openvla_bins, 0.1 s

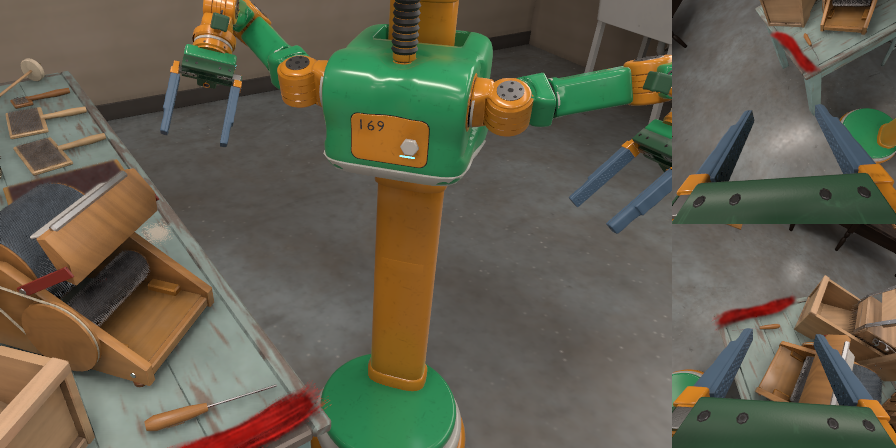R -220 -143 953, -13 96 -26, -96 -18 -19, 80. L 345 -20 801, -72 68 16, -18 -40 90, 80. Camera 827, -1 -83 -56

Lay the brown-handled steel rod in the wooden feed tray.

128 133 131 128 128 128 255 128 133 132 128 128 128 255
